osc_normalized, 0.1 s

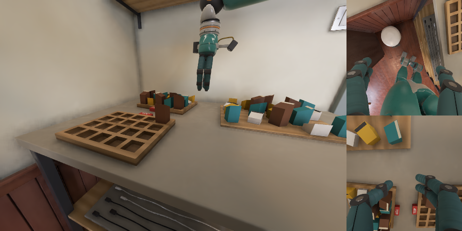R 513 -322 939, 1 1 -100, -70 71 0, 46, tips 0 -32 146, 12 31 147, -12 31 147. L 300 220 1073, 1 0 -100, 38 -93 0, 126, tips 0 75 145, 12 -74 147, -12 -74 147. Base. Head -26 20. Camera 183 -40 977, 85 -41 -34, -44 -90 0

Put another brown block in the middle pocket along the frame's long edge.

[-0.025, -0.166, 0.002, -0.008, 0.005, 0.013, 0.26, 0.000, 0.000, 0.000, 0.000, 0.000, 0.000, 0.000, 0.000, 0.000, 0.000, 0.000, 0.000, 0.000, 0.000, 0.000, -1.00, 0.000, 0.000, 0.000, 0.000, 0.000, 0.000, 0.000, 0.000, 0.000, 0.000, 0.000, 0.000, 0.000, 0.000]
